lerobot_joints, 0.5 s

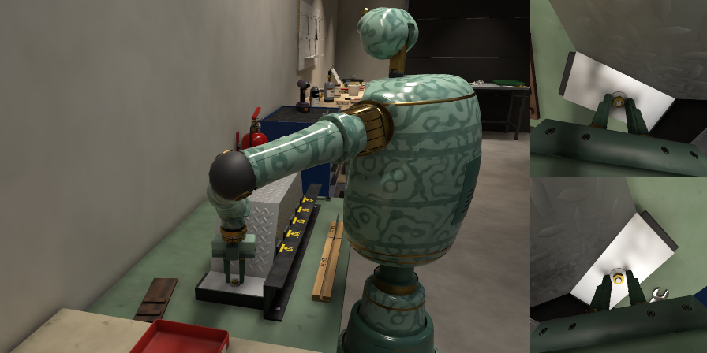R joints 55 28 -52 61 84 -105 162, 553 -278 60, -1 -1 -100, 96 -28 -1, 26. L joints 78 68 -114 117 83 -70 -162, 338 334 61, 0 0 -100, -85 -53 0, 26. Torso joints 379. Base. Camera -281 1109 667, 53 -79 -31, -83 -56 0
{"right_j1.pos": 54.6, "right_j2.pos": 27.6, "right_j3.pos": -51.6, "right_j4.pos": 61.2, "right_j5.pos": 84.4, "right_j6.pos": -104.7, "right_j7.pos": 161.9, "right_grip.pos": 24, "left_j1.pos": 78.5, "left_j2.pos": 68.1, "left_j3.pos": -113.6, "left_j4.pos": 116.6, "left_j5.pos": 82.9, "left_j6.pos": -69.6, "left_j7.pos": -161.7, "left_grip.pos": 24, "t1.pos": 379.2, "forward.pos": 0.0, "left.pos": 0.0, "turn_left.pos": 0.0}

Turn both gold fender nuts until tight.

{"right_j1.pos": 55.1, "right_j2.pos": 28.1, "right_j3.pos": -52.9, "right_j4.pos": 61.5, "right_j5.pos": 85.3, "right_j6.pos": -104.2, "right_j7.pos": 101.6, "right_grip.pos": 24, "left_j1.pos": 78.0, "left_j2.pos": 68.3, "left_j3.pos": -112.9, "left_j4.pos": 116.6, "left_j5.pos": 83.3, "left_j6.pos": -69.9, "left_j7.pos": -101.4, "left_grip.pos": 24, "t1.pos": 378.7, "forward.pos": 0.0, "left.pos": -0.2, "turn_left.pos": 0.0}
